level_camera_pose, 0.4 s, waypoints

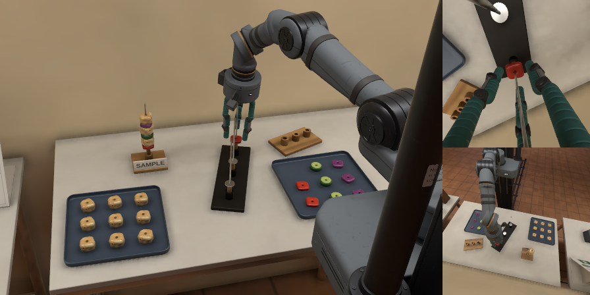R 62 843 1256, -5 99 11, -92 -1 -40, 47. Base. Camera 939, 1 58 81, 100 -2 0
R516711564495599511408499460047 B500500500

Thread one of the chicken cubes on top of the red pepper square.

R513679561495599510409499459047
